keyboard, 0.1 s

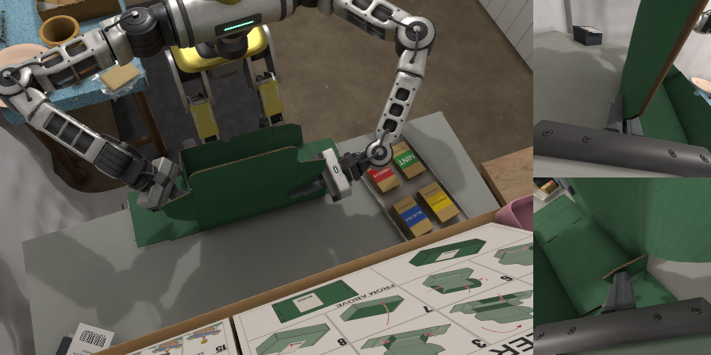R -167 962 389, 68 71 -16, -22 0 -97, 0. L 71 941 410, -91 26 -32, -32 2 95, 3. Base. Camera 1821, 1 90 43, 100 -1 0

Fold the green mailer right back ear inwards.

R> d11 s2 e4 j1 L> x2
